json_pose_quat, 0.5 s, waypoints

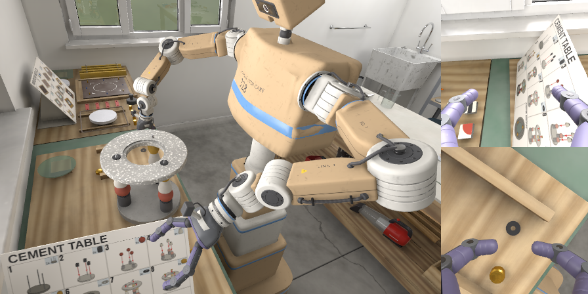R 415 -419 857, 11 -18 -98, -85 -53 0, 39, tips 0 -28 130, 0 28 130. L 516 381 1103, 81 0 -58, -1 -100 0, 98, tips 0 58 146, 0 -57 146. Base. Camera 572 700 1634, -38 -72 -59, -91 41 8
{"right": {"position": [0.415, -0.419, 0.857], "rotation": [0.053, 0.870, -0.482, 0.094], "gripper": 0.039, "thumb": [0.000, -0.028, 0.130], "index": [0.000, 0.028, 0.130]}, "left": {"position": [0.516, 0.381, 1.103], "rotation": [0.001, 0.890, -0.003, 0.456], "gripper": 0.098, "thumb": [0.000, 0.058, 0.146], "index": [0.000, -0.057, 0.146]}, "base": [0.000, 0.000, 0.000]}

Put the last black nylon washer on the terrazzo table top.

{"right": {"position": [0.421, -0.425, 0.789], "rotation": [0.053, 0.862, -0.494, 0.097], "thumb": [0.000, -0.028, 0.131], "index": [0.000, 0.027, 0.130]}, "left": {"position": [0.515, 0.381, 1.103]}, "base": [0.000, 0.000, -0.001]}
